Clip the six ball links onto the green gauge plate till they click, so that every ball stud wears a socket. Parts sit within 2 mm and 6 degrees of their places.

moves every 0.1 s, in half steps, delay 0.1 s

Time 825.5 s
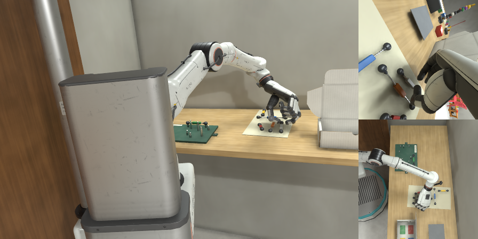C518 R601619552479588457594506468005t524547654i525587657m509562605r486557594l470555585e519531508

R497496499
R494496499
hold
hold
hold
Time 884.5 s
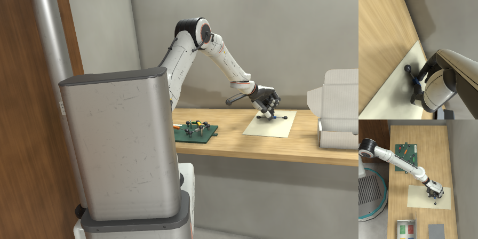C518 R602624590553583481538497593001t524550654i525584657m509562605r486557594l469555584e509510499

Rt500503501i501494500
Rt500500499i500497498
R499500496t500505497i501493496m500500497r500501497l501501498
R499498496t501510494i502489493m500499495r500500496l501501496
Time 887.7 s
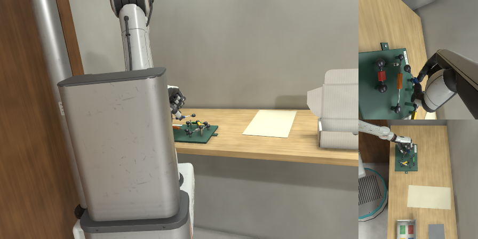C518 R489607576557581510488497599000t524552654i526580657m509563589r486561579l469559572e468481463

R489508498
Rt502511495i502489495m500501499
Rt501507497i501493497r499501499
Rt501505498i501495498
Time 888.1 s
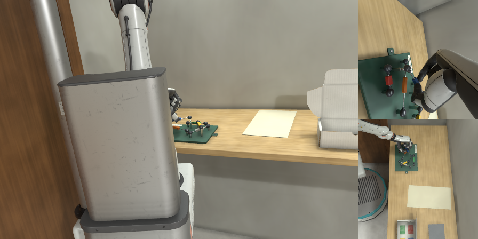C518 R487609576556582510486497599000t525552654i526580657m509564589r486561579l469559572e467481464

hold
hold
hold
R503498498
hold
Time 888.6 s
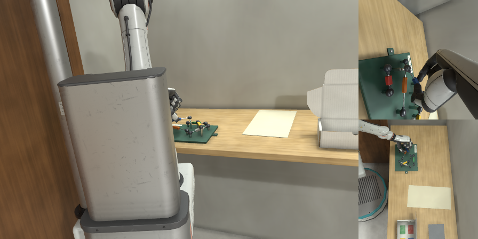C518 R487609576556582510486497599000t525552654i526580657m509564588r485561579l469559572e467481464

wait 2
R502500499
R502502499498498501500
R502504499
R502508499
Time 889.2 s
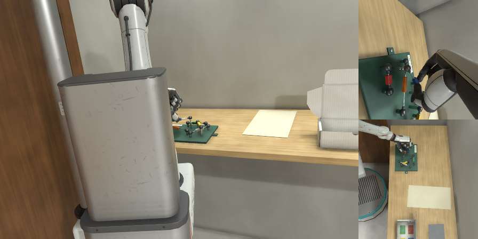C518 R487609576556582510486497599000t525552654i526580657m509564588r485561579l469559572e468481464

R499510498
R499510498
R502508499
R502510499
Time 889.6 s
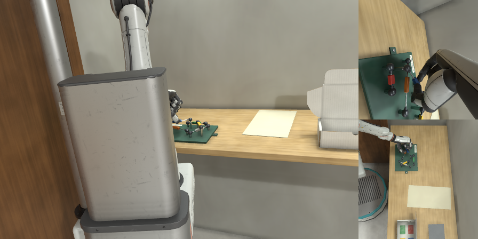C518 R487611576555583510485498599000t525552654i526580657m509564588r485561579l469559572e467481465

R501508497
R502498499t501507497i501494497
Ri501493497
hold
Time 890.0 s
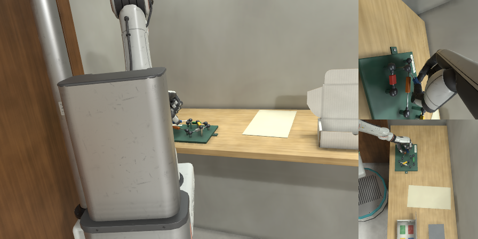C518 R487612576555583510485498599000t524552654i526580657m509564588r485561579l469559572e467481466

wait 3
Rt501508496i501492496
R501500497t502511495i502490495m500500501
R501502497t501512494i502489494
R502506499t502513494
R502510499t502516493i503485492
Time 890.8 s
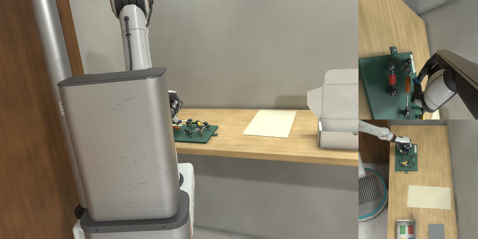C518 R487612576555583510485498599000t524552654i526580657m509564589r485561579l469559572e467481466

R502514499t503520491i504482490
R502520499t503522489i504479488
R502522499t504525487i505475485
R502526499t505527486i506474483
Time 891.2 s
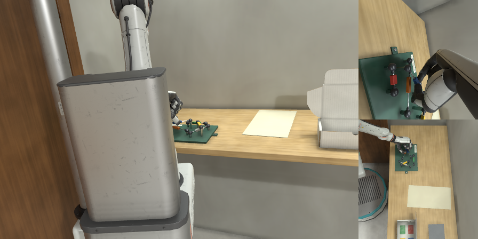C518 R487613576555583511486497599000t523552653i526580656m509564589r485561579l469559572e467482467

R502530499
R501500502500500500500
R503498501497500499500
hold
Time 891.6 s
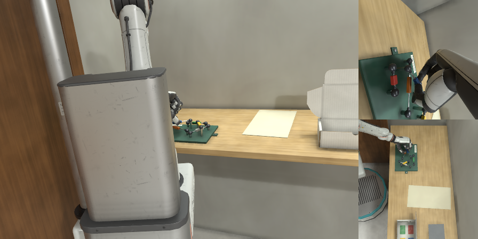C518 R487613576555583511486496599000t523552654i526580657m509564589r485561579l469559572e467482467

hold
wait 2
R503498501500498500500
R503496501
hold
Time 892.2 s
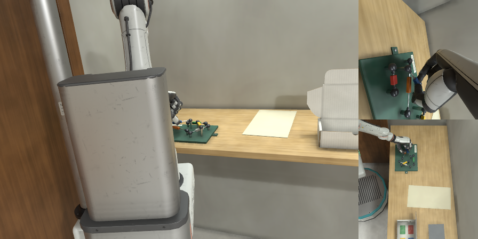C518 R487613576555583510485497599000t523552654i526580657m509564589r485561579l469559572e467482466

R503496501
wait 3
Rt502514493i503486492
R503498501t499500500i500499500
R503496501t500499500i500501500
R502492499t500498500i500502500
R502474499t500498500i500502500
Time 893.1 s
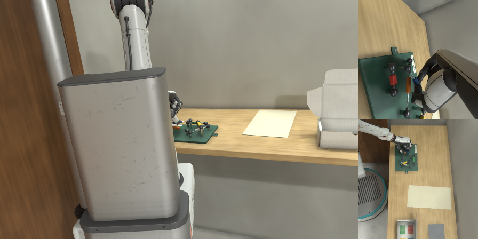C518 R487612576555583510485498599001t523551654i526581658m509564589r485561579l469559572e467481466

R502450499t500497500i500503500
R502422499506502498500i499505499m500499504r500499502l500499502
R501404497513502498500t501500500i499503499m500499508r501495505l501497507
R499406496t501495500i499506499m500499508r500499507l501498505
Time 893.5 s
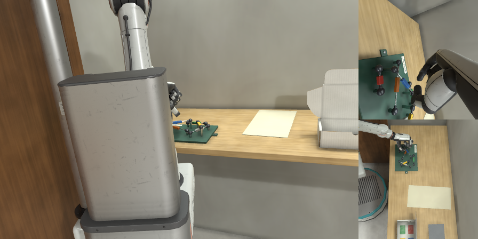C518 R487599576556582513486494599005t523548654i525585657m509564592r485560580l468558573e468480458

R502420499t501489501i499510500m500500508r500499505l502497505
R501440502494500499500t500488502i499510500m500500503r500499509l501499506
R501460502491500501500t499492500i499507500m500499506
R500482500491500501500l500501504
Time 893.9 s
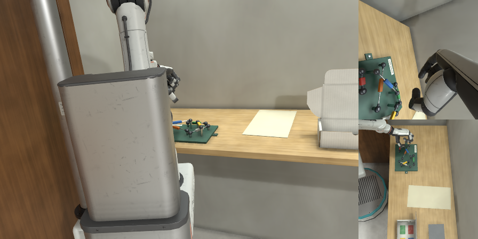C518 R487583576556582514485494599021t524537655i524596656m509563600r486557590l469555581e469479446

R503494501493500500500t500499499r500500502l501500502
R500498500496500501500m499500502
hold
R501500497
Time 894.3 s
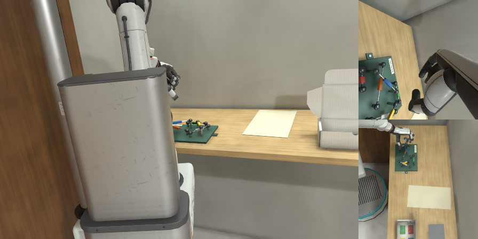C518 R487582576555583510485498599023t524535654i524598656m509562605r486557594l470555584e469479446

hold
hold
hold
hold
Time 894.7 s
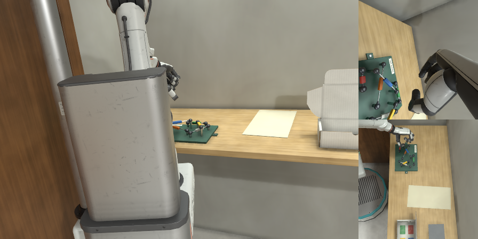C518 R487582576555583510485498599023t524535654i524598656m508562606r486557594l470555584e469479446

hold
hold
hold
hold
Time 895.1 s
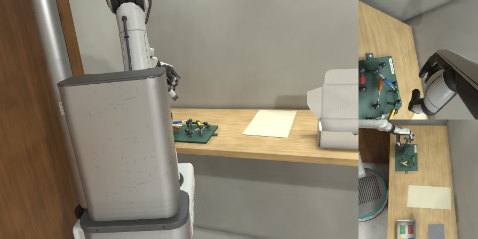C518 R487582576555583510485498599023t524535654i524598656m508562606r486557594l470555584e469479446

done
